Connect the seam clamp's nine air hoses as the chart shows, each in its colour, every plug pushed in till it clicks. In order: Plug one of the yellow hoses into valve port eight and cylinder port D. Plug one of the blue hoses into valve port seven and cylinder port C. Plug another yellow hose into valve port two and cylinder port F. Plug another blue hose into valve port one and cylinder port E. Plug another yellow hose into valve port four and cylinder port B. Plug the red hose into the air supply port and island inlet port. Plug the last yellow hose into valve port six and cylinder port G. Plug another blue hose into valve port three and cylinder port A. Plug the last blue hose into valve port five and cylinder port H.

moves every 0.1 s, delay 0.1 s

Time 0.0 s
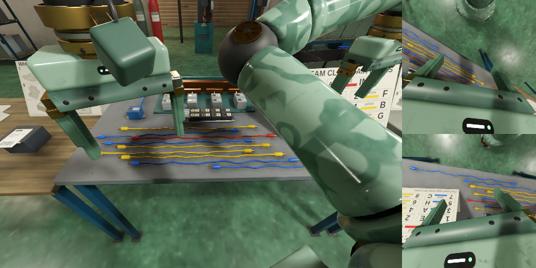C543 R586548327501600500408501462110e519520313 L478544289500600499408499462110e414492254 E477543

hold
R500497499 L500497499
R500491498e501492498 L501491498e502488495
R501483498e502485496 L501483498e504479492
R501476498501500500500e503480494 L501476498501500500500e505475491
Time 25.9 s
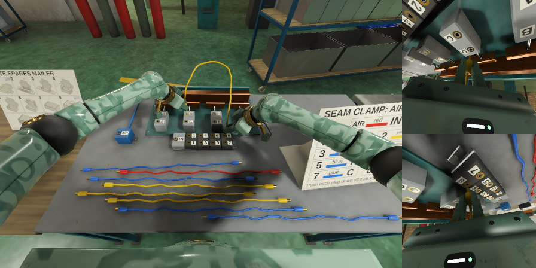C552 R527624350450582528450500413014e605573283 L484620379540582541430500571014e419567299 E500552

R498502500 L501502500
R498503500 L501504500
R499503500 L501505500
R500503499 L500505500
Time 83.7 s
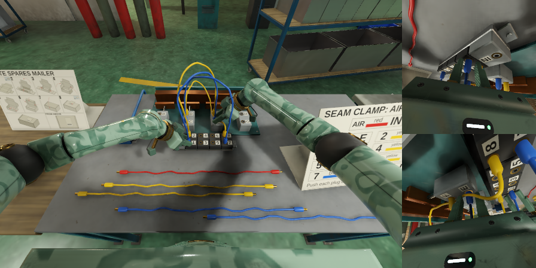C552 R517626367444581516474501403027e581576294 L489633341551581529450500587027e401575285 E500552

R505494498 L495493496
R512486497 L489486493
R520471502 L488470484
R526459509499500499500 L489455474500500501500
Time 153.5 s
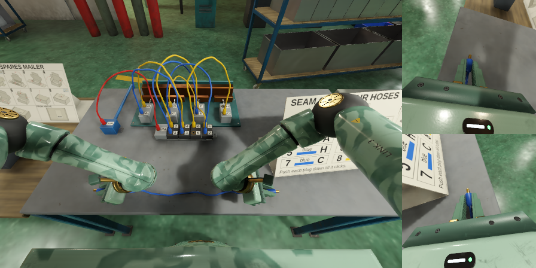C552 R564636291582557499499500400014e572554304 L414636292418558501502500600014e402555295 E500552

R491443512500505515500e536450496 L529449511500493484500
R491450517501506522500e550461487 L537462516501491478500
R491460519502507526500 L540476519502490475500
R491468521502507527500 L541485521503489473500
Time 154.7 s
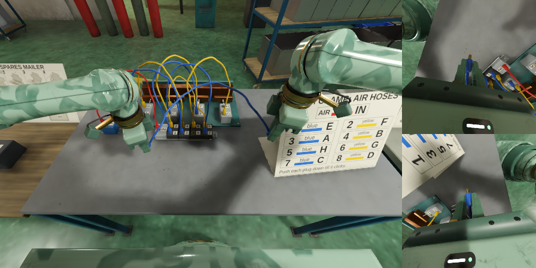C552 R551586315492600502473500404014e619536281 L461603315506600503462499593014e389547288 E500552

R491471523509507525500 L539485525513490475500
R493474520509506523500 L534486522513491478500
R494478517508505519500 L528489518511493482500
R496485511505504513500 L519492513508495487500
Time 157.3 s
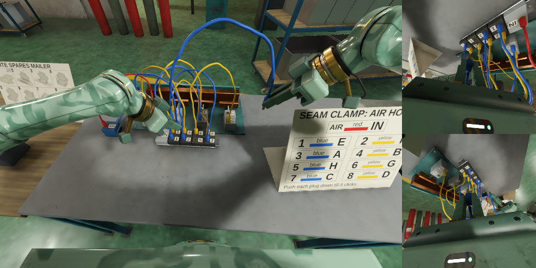C552 R545570328448582524459500409014e628541270 L483595329547582532444500583014e389558285 E500552

B525487520
B522488518
B518491515
B513493511
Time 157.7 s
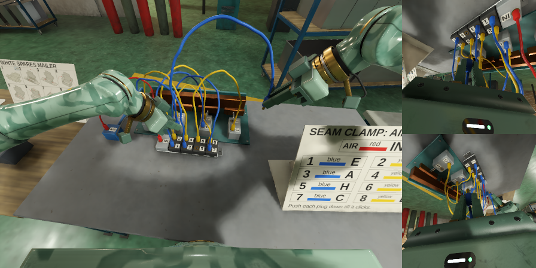C552 R545570328448582523459500409014e628541269 L483595329547582532444500583014e389558285 E500552

B508496507
hold
hold
hold
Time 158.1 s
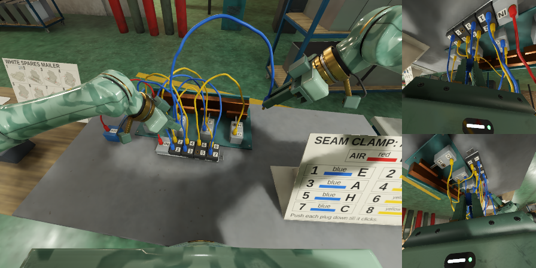C552 R545570328448582523459500409014e628541269 L483595329547582532444500583014e389558285 E500552

hold
hold
hold
Re501496499
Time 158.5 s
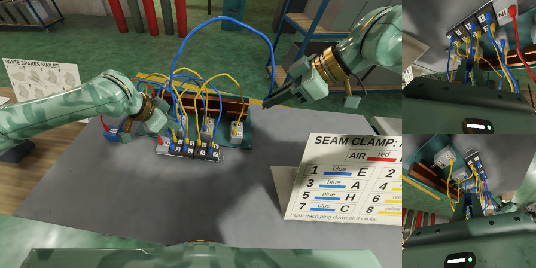C552 R545570328448582524459500409014e628541270 L483595329547582532444500583014e389558285 E500552

Re501486498
Re502481497
Re502478496
Re500477497
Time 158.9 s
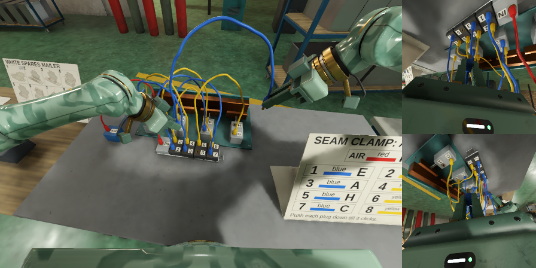C552 R545570328448582524459500409014e628536269 L483594329547582532444500583014e389558285 E500552

R500498500e500476497 Le499498499
Re498478497
Re498479497
Re497478497
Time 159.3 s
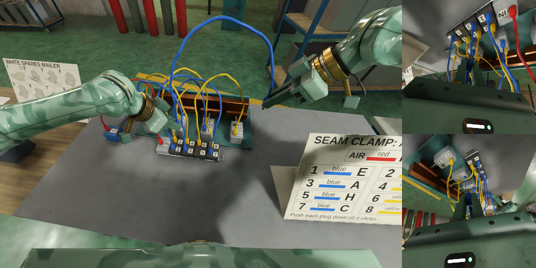C552 R545570328448582523459500409014e628526268 L483595329547582532444500583014e389558285 E500552

Re496477497
R499499499e494474497
Re493473497
Re492474497
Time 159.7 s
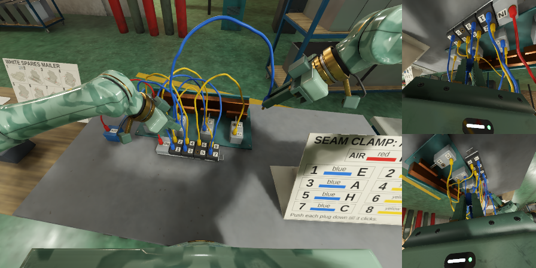C552 R545570328447582523459500409014e627516266 L483595329547582532444500583014e389557285 E500552

Re493481498
hold
hold
hold
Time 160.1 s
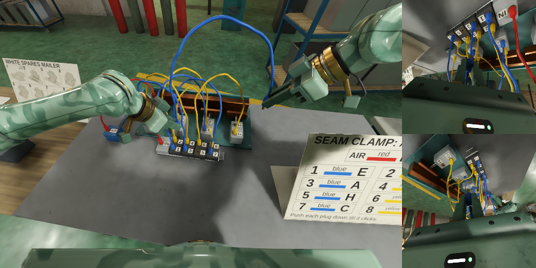C552 R545569328448582523459500409014e624509265 L483595329547582532444500583014e389557285 E500552

R501508507501499499500 L502500493500495500500
R502517516e498516514 L506503485500490500500
R503529527e498531522 L512511478500484500500
R505539536e495537526 L518520477500481500500
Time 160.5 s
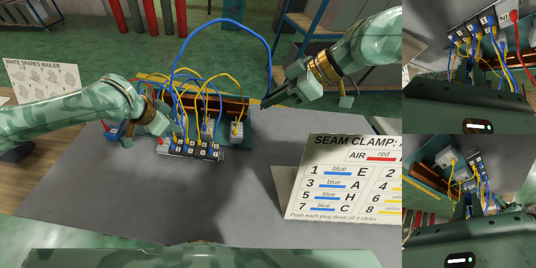C552 R545573331448582523460501408014e624511268 L484595326545582536438500578014e390558286 E500552

R506545540e489533528 L521531491500485500500
R505547540 L522540508500491499500
R501547539 L519540516
R497547537501501500500e477528527 L515536517
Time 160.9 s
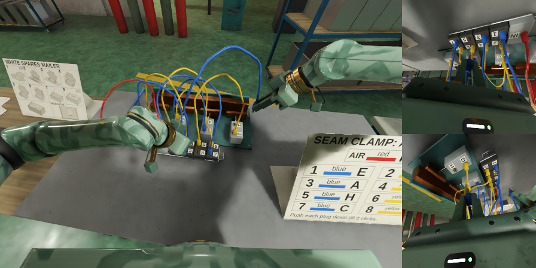C552 R547592347448582522460500408014e619526280 L492608323536582544423500564014e400567290 E500552

R490544528e475525525 L511529514500500500500
R484539519e476523521 L508524510
R483532512e480519515 L504516505
R487525507e485514510 L501510502
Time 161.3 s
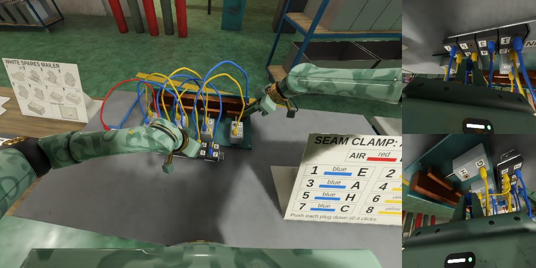C552 R543611359448582523460500408014e609537291 L498621328536582545422500563014e407575289 E500552

R492517503 L500504500
R497511500
hold
R500501500
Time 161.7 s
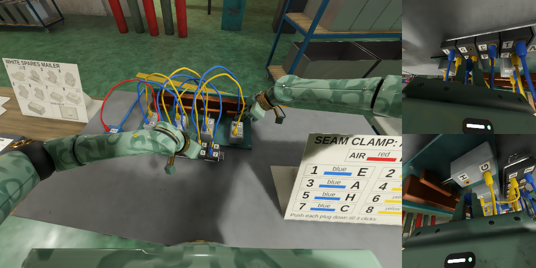C552 R540619361448582523460501408014e604542294 L498624329536582545422500563014e407576289 E500552

hold
hold
hold
hold
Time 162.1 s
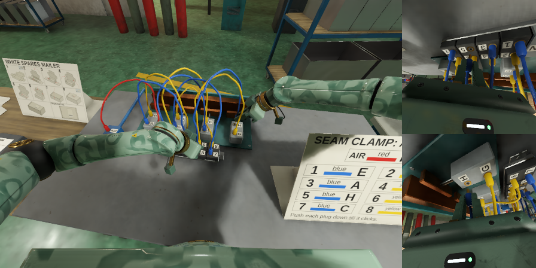C552 R540620361448582523460501408014e604542294 L498624329536582545422500563014e407576289 E500552

hold
R501498500
hold
hold
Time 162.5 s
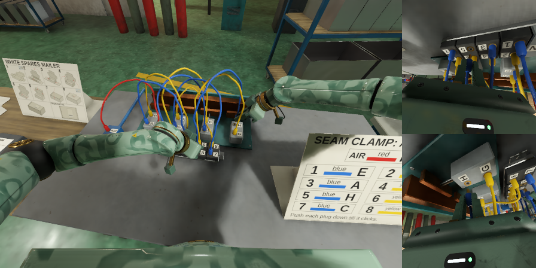C552 R540619361448582523460501408014e604542294 L498624329536582545422500563014e407576289 E500552

hold
hold
R499500499 L500501499
R499502499 L500502499
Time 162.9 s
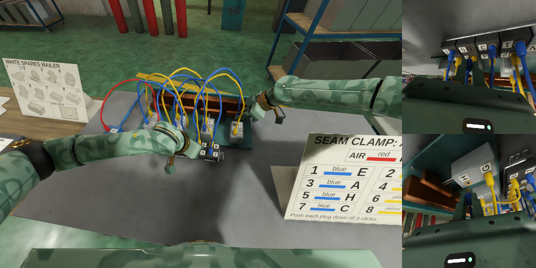C552 R540619362448582524460501408014e604542294 L498624329536582545422500563014e407576289 E500552

R499504498 L501504499
R499505498 L501504499
R499506498 L500504499
R500505499 L500504499
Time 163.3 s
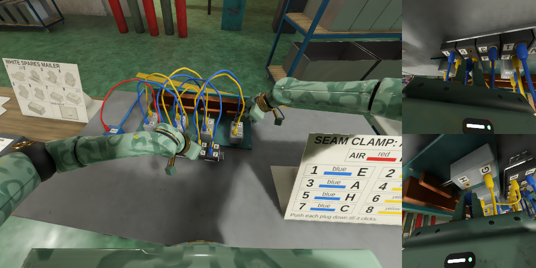C552 R539621361448582523460501408014e604543294 L498626329536582545422500563014e408577289 E500552

R500505499 L500505499
R500505499 L500505499
R500505500 L500505499
R500505500 L500506500
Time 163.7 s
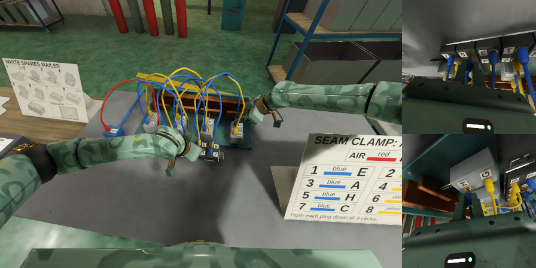C552 R539623361448582523460501408014e603545294 L498628329536582545422500563014e408578288 E500552

R500505499 L499506500
R500506499 L500506499
R500507499 L500507499
R500509499 L500509499
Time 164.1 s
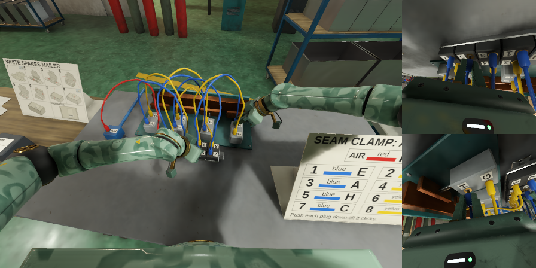C552 R539625361448582524460501409014e603546295 L498629329536581545422500563014e408579288 E500552

R501508499 L500509499
R501510499 L500510499
R501512499 L500511499
R501514499 L500513499
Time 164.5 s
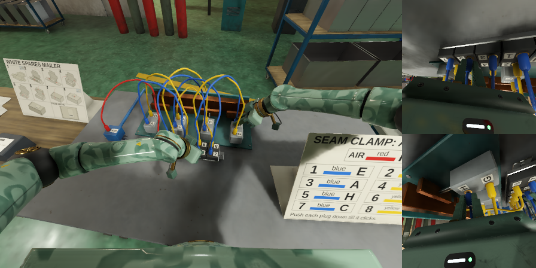C552 R539626362447581525460501409014e603548295 L499631329537581546422499563014e408580287 E500552

R501516499 L500515499
R500501501500500500500 L500501501500500500500
R500501500499500499500 L500501500499500501500
L500501500498500501500
